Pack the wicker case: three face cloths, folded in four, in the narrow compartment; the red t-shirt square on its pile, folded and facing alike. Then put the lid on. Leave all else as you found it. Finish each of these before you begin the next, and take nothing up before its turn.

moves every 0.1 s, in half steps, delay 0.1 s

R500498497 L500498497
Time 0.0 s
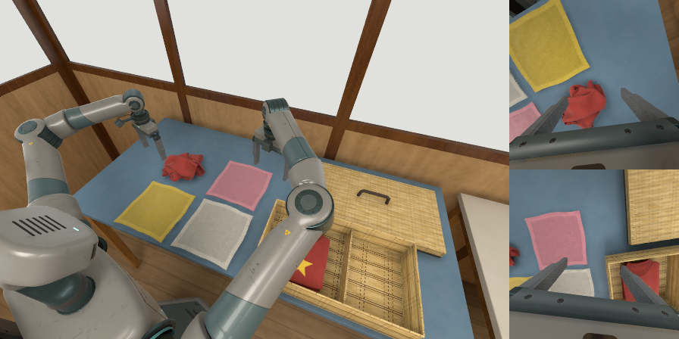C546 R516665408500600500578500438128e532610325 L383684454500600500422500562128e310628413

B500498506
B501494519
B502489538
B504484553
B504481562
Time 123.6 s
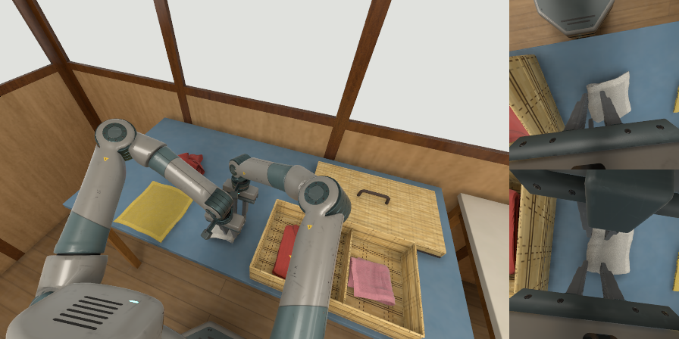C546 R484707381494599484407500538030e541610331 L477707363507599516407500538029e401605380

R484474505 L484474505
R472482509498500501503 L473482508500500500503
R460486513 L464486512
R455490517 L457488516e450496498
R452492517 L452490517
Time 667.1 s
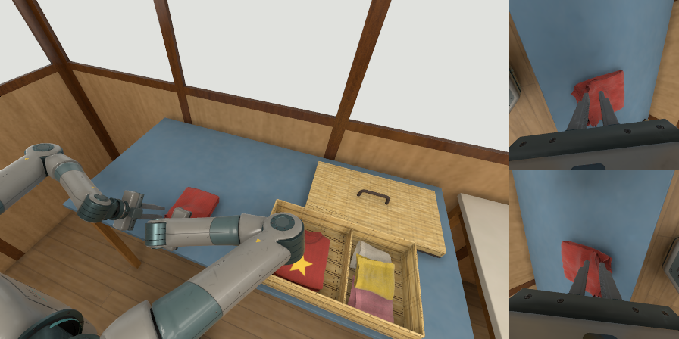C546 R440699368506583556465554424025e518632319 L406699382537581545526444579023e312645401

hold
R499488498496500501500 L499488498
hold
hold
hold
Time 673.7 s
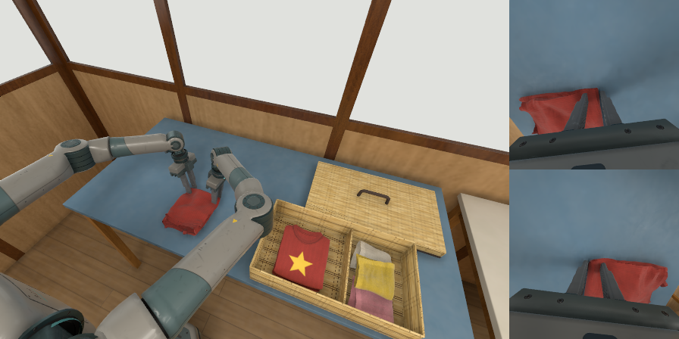C546 R456718411482598496460489409027e500633336 L426718425511598484541510591026e341640401

R498502494500500500494 L497504492502500499493
R498502491 L497504492
R498502491500500500496 L497504492501500502496
R497502490 L495504491
R497502490500500500494 L494504489500500500493
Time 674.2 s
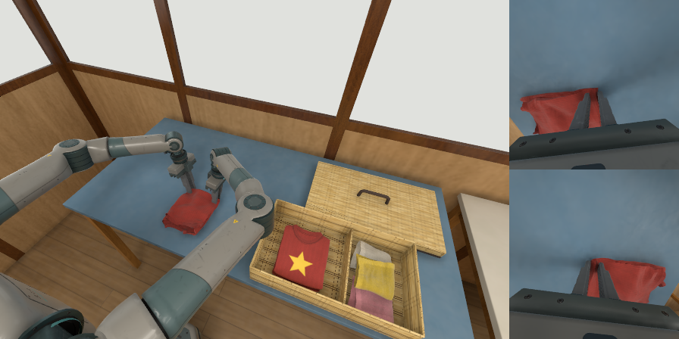C546 R456718410482598496460489409018e501633336 L425718424511598485541509591018e340640401

R497502490 L494504489
R497504490500500500493 L493506490500500500493
R497504490500500500494 L494506489500500500493
R497504490 L494506489
R498504491
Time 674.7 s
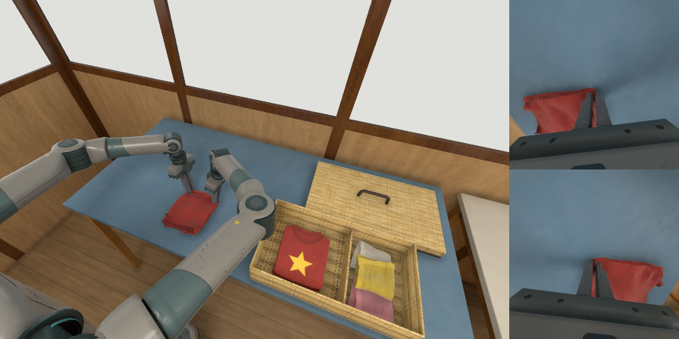C546 R455718409481598496460489409008e502633335 L425717423511598485541509591008e338640401

hold
hold
hold
R499500496 L495502494
R500494493502498499500 L494496492
R497484490 L494486489501498502500
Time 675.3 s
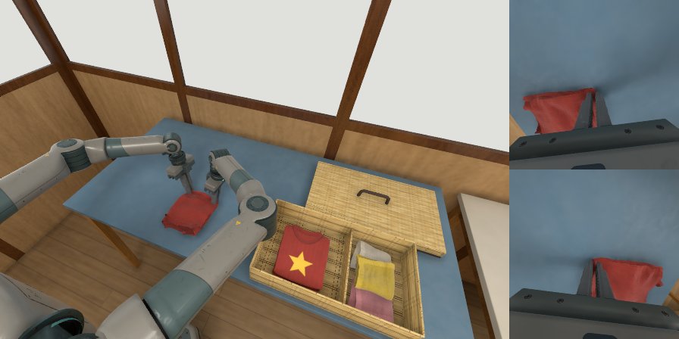C546 R455717408481598497460489409008e502633334 L424717422512598485541509591007e338640401

R497474487503496498500 L492476486
R496464485 L492466483503496500500
R495458484503496498500 L492458483503496500500
R492454483504498499500 L492454483
R491454482504498499500 L493454480502498499500
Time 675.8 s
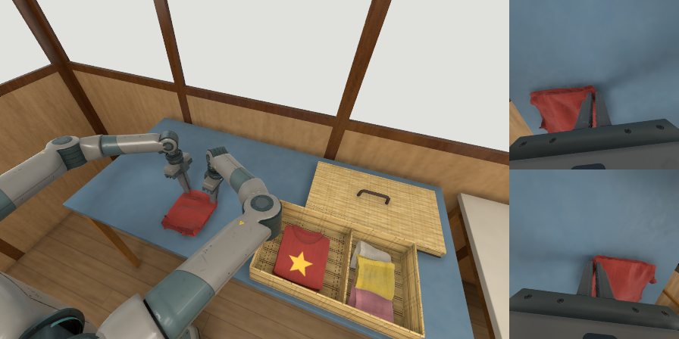C546 R454711405483598499463492408008e506629332 L423711419511598487539508592007e334637402

R491454479 L491456479502498499500
R493454478503500498500 L490456477503498498500e482472506
R489452476503500498500 L489452476504498499500e481472505
R489452473504500499500 L488450471504500499500e481470505
R488448471504500499500 L487448470504500499500
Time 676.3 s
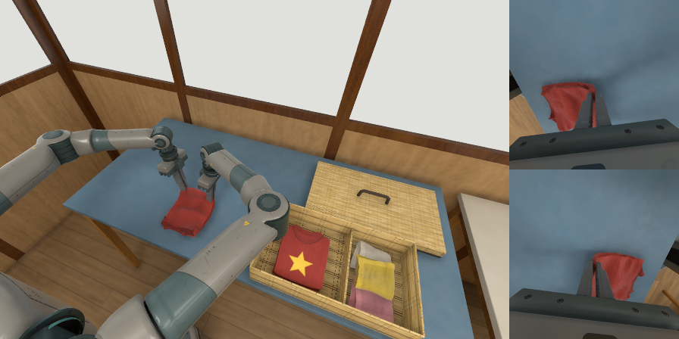C546 R452701401484599501463495407008e509623329 L421701415513599490538505593007e329631403

R490448470504500499500 L487448470504500499500
R487446470504500499500 L488446469503500498500
R489446473503500498500 L488446471503500498500
R490446475503500498500 L488446474503500498500
R491446479503500498500e505468494 L489448476504500499500
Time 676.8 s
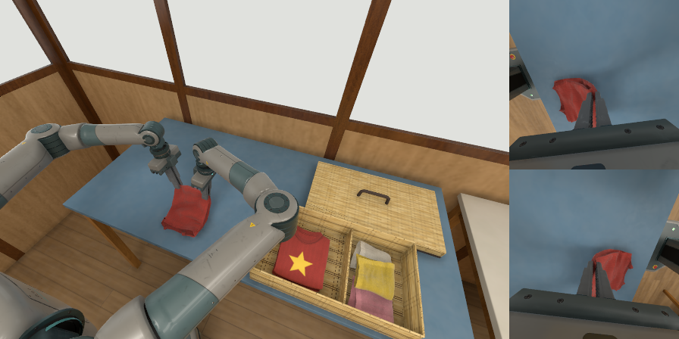C546 R450690395485599505463499407008e513617326 L419690409514599493538501593007e324626404

R493446480e507466490 L493448480
R493448485503500500500 L494448482
R495450486502500499500 L493448485502500499500
R494448489502500499500 L493446488
R493448488502500499500 L493448488502500499500
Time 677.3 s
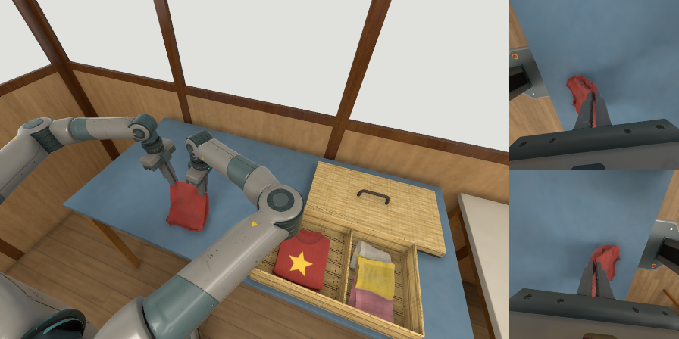C546 R449679392486599507462501407008e514610324 L417679406515599495537499593007e323620404

R496448488 L495450486e497468500
R497448490502500499500 L496448488503500500500
R497450490502500499500 L497448490
R497450492 L497450492503500500500
R496448495503500500500 L498448494502500499500
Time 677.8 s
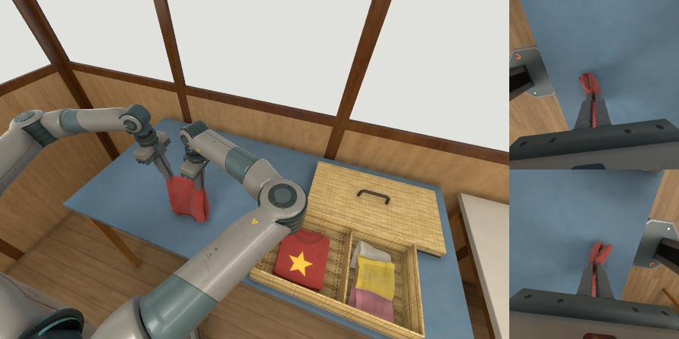C546 R448670391487599508462502407008e515604323 L417670404515599497537497593007e322614404

R500444500504500499500 L499446498502500499500
R501442502 L500442503503500498500
R503438508503500498500 L503438508
R504434512503500498500 L504434512504500499500
R506430518 L506432518504500499500
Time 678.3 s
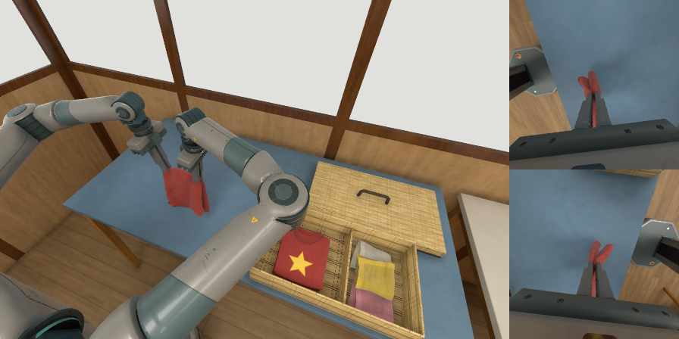C546 R449657392487599511462505408008e514597322 L417657405517599499537495593007e323607404

R507430520504500499500 L507430520504500499500
R509430521504500499500 L509430521504500499500
R510432523506500498500 L510432523504498499500
R510436523 L510436523506498498500e517460492
R509440521503502498500 L509440521
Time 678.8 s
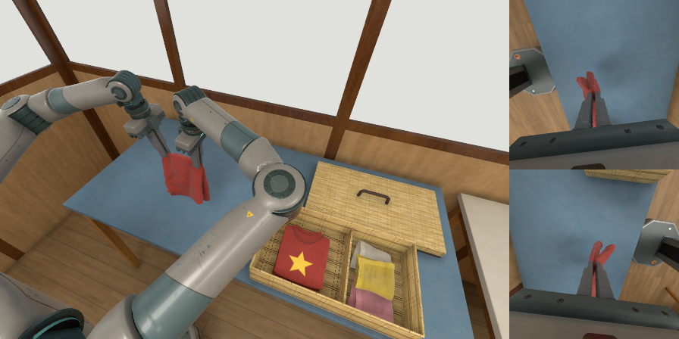C546 R450644396488598513462508408008e512592322 L419644409517599501537493593007e325600403

R507448520503502498500 L506446521503500498500
R506454518 L506456518503500498500
R505466514 L505466514
R503476508503500500500 L503476508
hold
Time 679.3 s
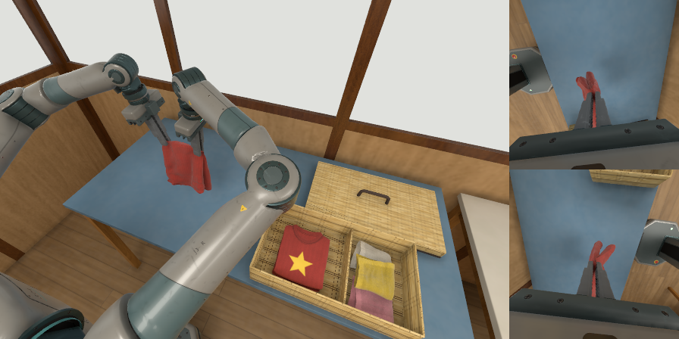C546 R452634400489598515462510408008e508587323 L421634413518598503536490593007e328594401

R500494500
hold
hold
R499498498
L499498498
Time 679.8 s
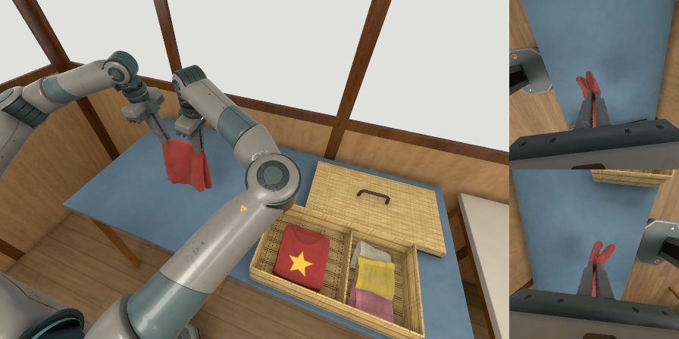C546 R452633401489598515462510408008e508586323 L421633414518598504536490593007e328593401

hold
B500498500
B500492500
B500484500
B500475500
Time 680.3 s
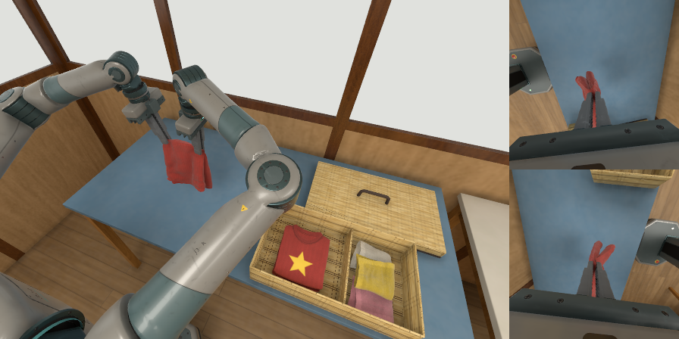C546 R454633400489598515462510408008e511586322 L423633413519598503536490593007e331593400

B500467500
B500459500
B500452500
B500445499
B500440499
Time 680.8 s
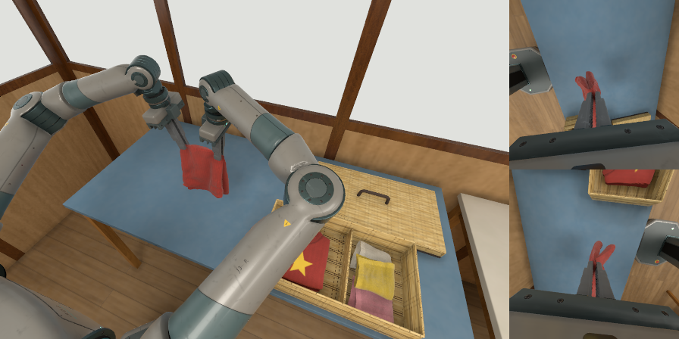C546 R473633393489598515462510408008e526586316 L441633406519598504536490593007e346593394

B500435500
B500432500
B500429499
B500428499
B500427500
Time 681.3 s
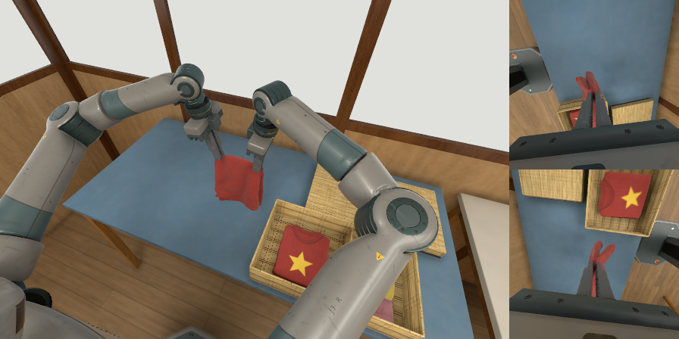C546 R510633378489598516462510408008e565586300 L478633391519598504537490592007e385593378

B500428500
B500429499
B500432499
B500436500
B500440500
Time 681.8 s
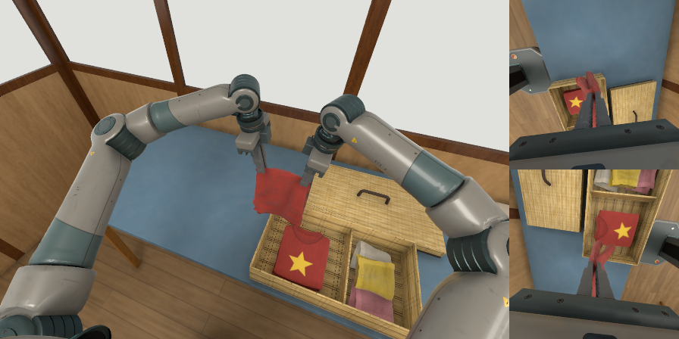C546 R544633364489598516461510408008e599586286 L513633377518598504537490592007e419593365

B500446499
B500452499
B500460500
B500467500
B500475500
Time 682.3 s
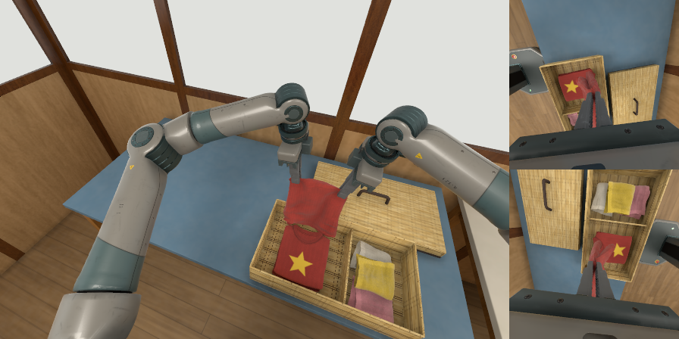C546 R567633354489598516461510408008e622586277 L535633368518598504537490592007e442593356

B500484500
B500493500
hold
hold
hold
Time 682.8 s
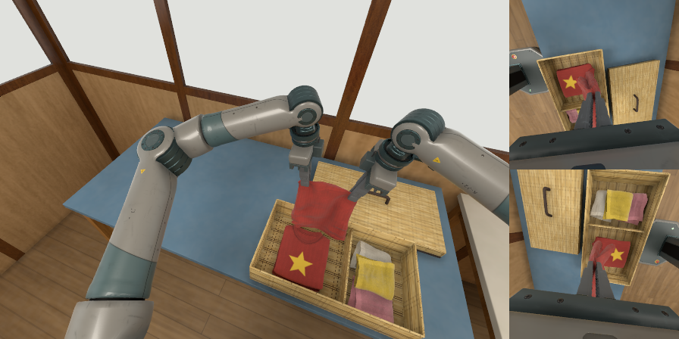C546 R570633353489598516461510408008e626586275 L538633366519598504537490592007e446593354

hold
hold
hold
hold
hold
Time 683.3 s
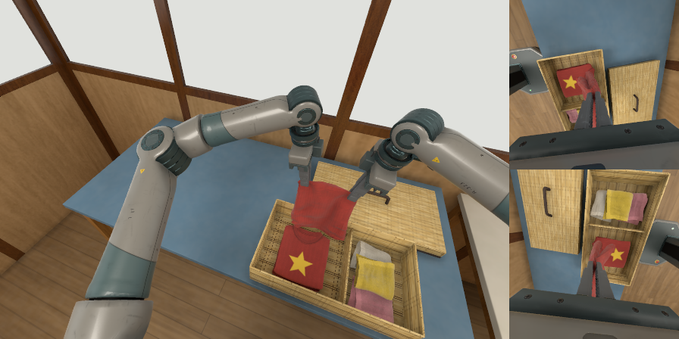C546 R570633353489598516461510408008e626586275 L539633366518598504537490592007e446593354

hold
hold
R501498504502500499500 L501498504502500499500
R503498513504500499500 L503498513504500499500
R508498530508500497500 L506500528508498497500
R512500541509498495500 L510500540509498495500
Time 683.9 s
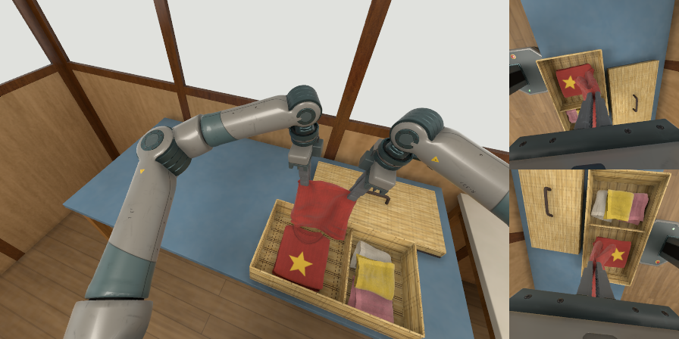C546 R570633355490598517461512409008e625586276 L539633368519598505537488592007e446593354

R516500553514498495500 L515500552512496496500
R520500563515500493500 L518500559515496493500
R523500566517500492500 L520500563518496494500
R522500569517500492500 L520500563518496494500
R520500563518500491500 L519500561517498492500
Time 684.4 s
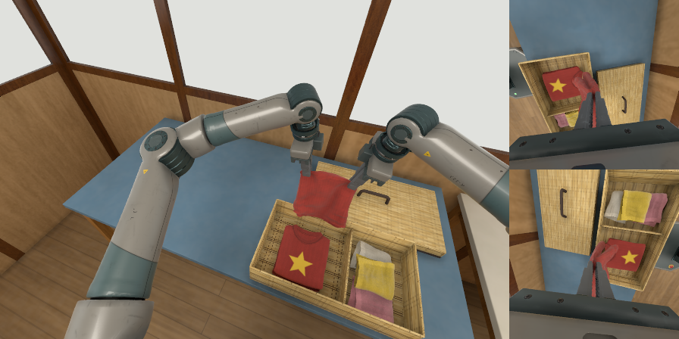C546 R575634367494596526463522410008e622587279 L543634380522596514534478592007e448594354

R520502558518500494500 L518502557517498492500
R519504551518500494500 L517506552517498492500e508506501
R519510548518500494500 L518510547518498494500
R520516545520502493500 L519516544518498494500
R517524545520502493500 L519522544520498493500
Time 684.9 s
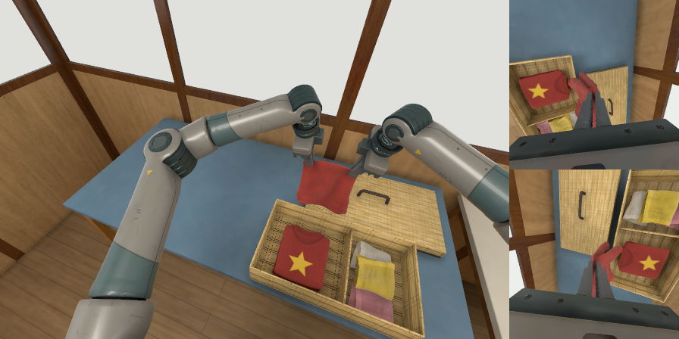C546 R579635379498593537464534413008e621590281 L547635392527593526531466589007e449596354

R516532541518502494500 L516530541517498492500
R514536537515502493500 L514534537517500492500
R511536527514502495500 L511538527512500493500
R506538518 L507538520509500495500
R502538506506500498500 L502540506
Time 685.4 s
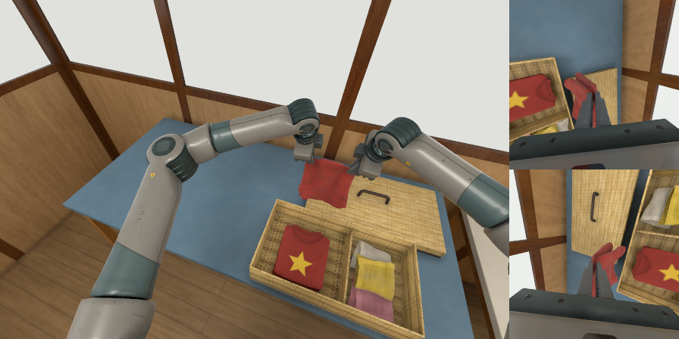C546 R582642387503588547464545418008e622594282 L550642399531588536529456585007e449600355

R499540496 L498542497
R496542488 L495544486
R493544480e512520493 L491542482
R490542477 L489542476
R489536473 L488536474
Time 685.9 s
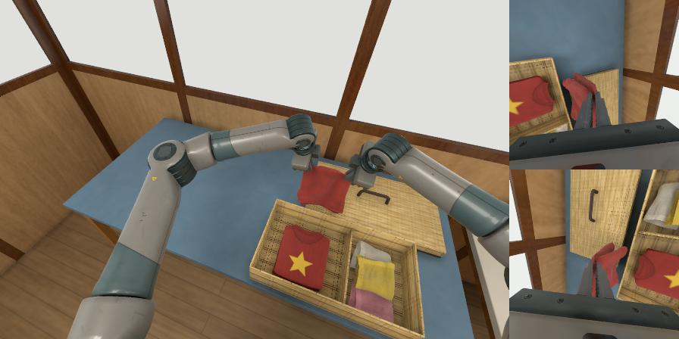C546 R582652387503587549465547419008e624599281 L550652399531587537528454584007e446607356

R488530469 L488530469
R487522467 L487524467e486508501
R485518461 L485516464502500499500
R483514458502500499500 L483512458
R479512453 L482512453
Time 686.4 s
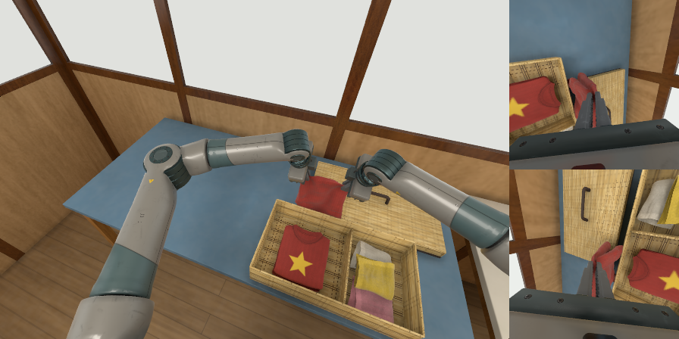C546 R579658380503587549465547419008e628601278 L547658392532587538528453584007e441609357

R481512452 L479512450
R479514450 L479514450503500500500
R481514452502500499500 L479514450
R481518449 L479518450
R480520447503500500500 L478520449
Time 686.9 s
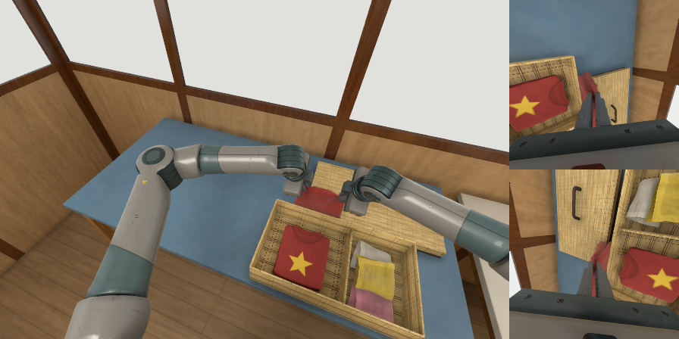C546 R575661370504586550465548420008e631602275 L543661382532586539528452583007e437611357

R477526444 L477526444500500500500
R476528443e513510487 L478530441502500499500
R477530444502500499500 L477530444
R478526449 L478528449
R483522458 L483520458
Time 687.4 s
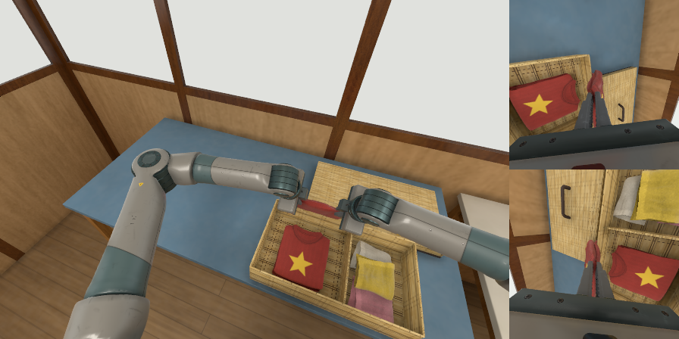C546 R571667359504585552465550421008e634605272 L539667371532586540528451582007e433614357

R488516469 L488516469500500500500
L494508482
hold
R498498497
hold
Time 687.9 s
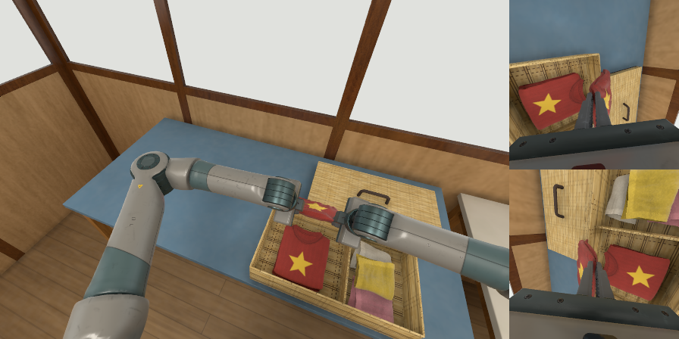C546 R569670354505586552465550421008e635606271 L537670366532586540528451582007e432616357

hold
R497502492 L497502492
R495508486 L493508488
R490518477502500499500 L489516479502500499500
R485524471 L485524471
R482530463503500500500 L483530465
R481534459 L481536459503500500500
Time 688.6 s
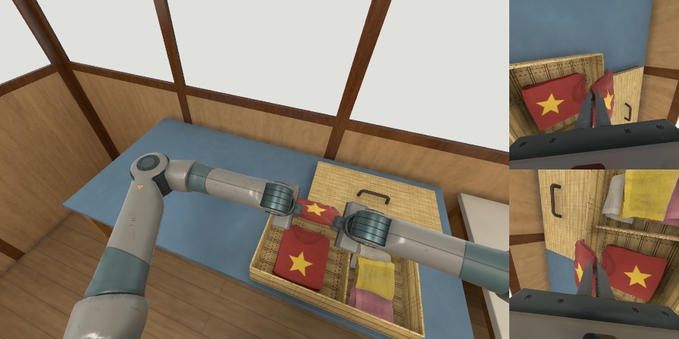C546 R567673352505585552466550421008e635607271 L536673364533585541527450582007e431617357

R483538458 L481538459e497520500
R483536458502500499500e501524502 L483536458
R482534461e496520505 L484532459
R484530462 L485530461
R485530464 L484532462
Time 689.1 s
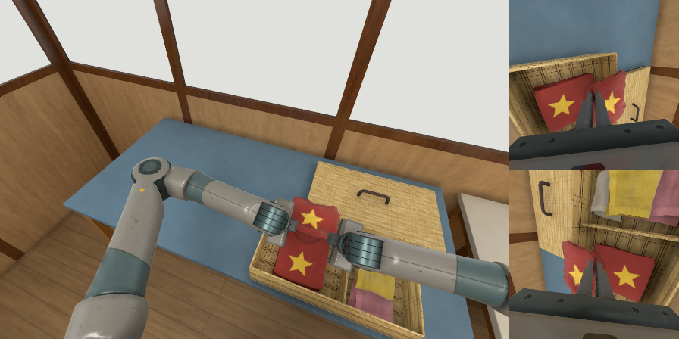C546 R563681343505584553466552422008e636613271 L532681355533585542527449581007e431622357

R486530465 L485530464
R486530465 L486530465
R486530465 L486530465
R486528465 L487530467
R487530467498500501500 L486528468497500500500
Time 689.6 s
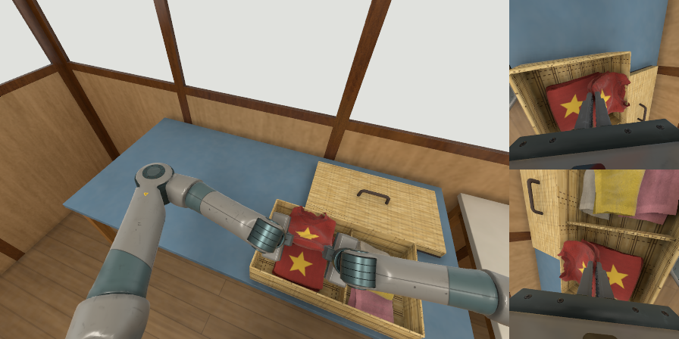C546 R560688336505584553466552422008e636619271 L529688348533585542527449582007e431628356

R488528469496500501500 L488528469496500501500
R487528470494500502500 L487528470494500502500
R488528471492500503500 L488528471494500502500
R489528473492500503500e498510501 L488526471492500503500
R489526473492500503500e500510500 L489526473492500503500
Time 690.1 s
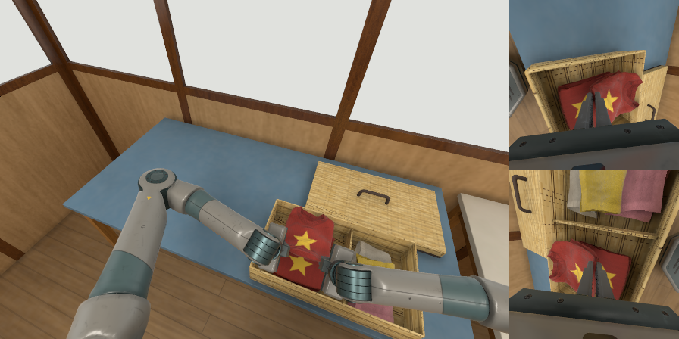C546 R558694329504586550465548420008e635623272 L526694341532586539528452583007e431632356

R489524473492498503500 L489524473492500503500
R489526473492498503500 L490526475492500503500
R490524475491498502500 L490524475491500505500
R491520479491500502500 L493520480
R493514485 L493514485494502502500
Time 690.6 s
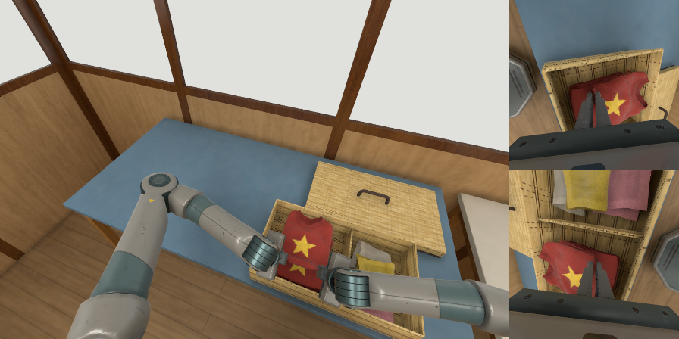C546 R556700324502589545465543417008e635625272 L524700336530589534529458586007e431635355

hold
R498502494498500501500
L498500497
hold
hold
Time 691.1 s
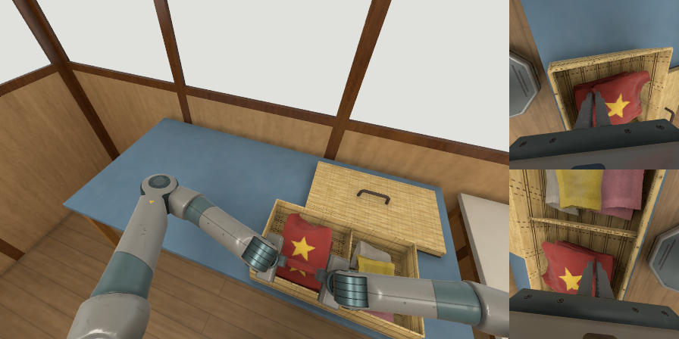C546 R555702323501590543464541416008e635626272 L524702335530590532530460586007e430636355

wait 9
R498500497498500501500 L499500496497500502500
R497500492494500502500 L497500492495500504500
R496502488490498503500 L496502488489500506500
R495504484486498505500 L492504483486500505500
R493506480483498508500 L493506480482502506500
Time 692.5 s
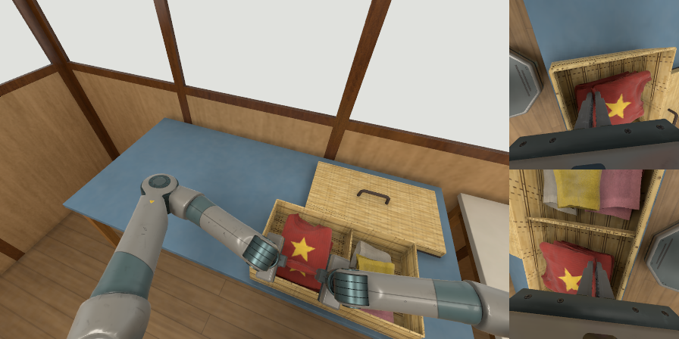C546 R555702322500591541464538415008e635626272 L523702334528591529531463588007e431636355

R493506480482498506500 L493506480482502506500
R493506480482498506500 L493504480483502508500
R492504483482498506500 L494504482483502508500
R492506483482500509500 L493506480482502509500
R492504483483500508500 L494506482482500506500
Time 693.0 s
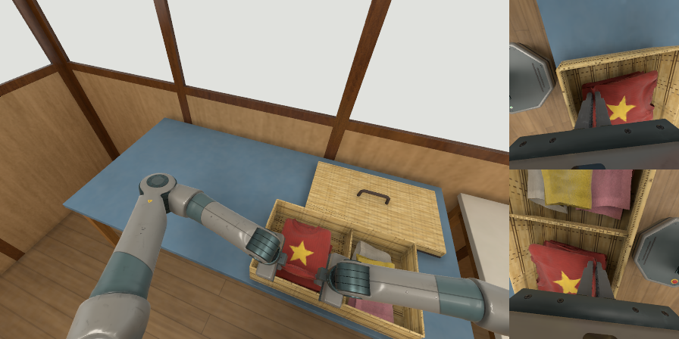C546 R554704318494596528464524410008e636625271 L522704330523596516533477591007e430635355

R493504485485500507500 L495504486485500507500
R495502486488498504500e498496501 L494502489488500504500
Re498496501
R499500496
hold
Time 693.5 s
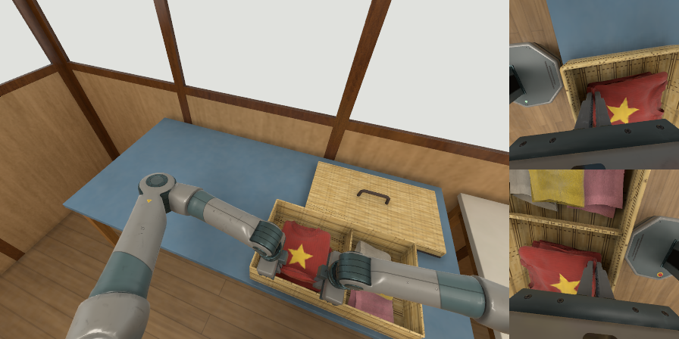C546 R553704316491598519464514408008e636624271 L521704328520598507534486593007e429635355

hold
hold
R499500498498500501500 L499500498498500501500
R500500500496500501505 L500500500498500501506
R500500500494500502500 L501500502494500502500
R500500503494500502506 L501500502494502502506
